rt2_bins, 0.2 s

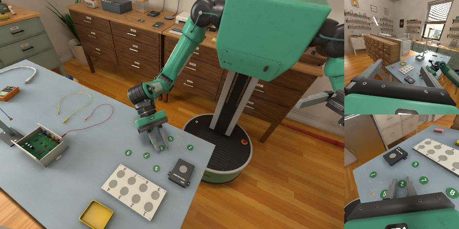R 587 -166 15, 42 69 -59, 86 -51 0, 25. L 526 188 304, 71 -70 -7, -71 -70 -9, 110. Camera 871 4 537, -62 -30 -73, -48 88 5

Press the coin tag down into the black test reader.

0 128 128 128 128 128 128 205 128 128 128 128 128 128 0
